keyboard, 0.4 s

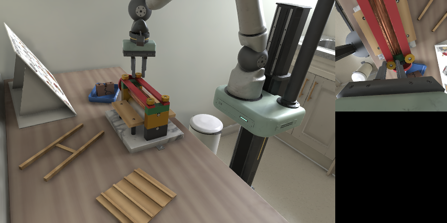R -81 340 844, 0 100 0, -97 0 -23, 25. Base. Camera 506, 4 50 86, 100 -8 0

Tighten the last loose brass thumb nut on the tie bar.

> z13
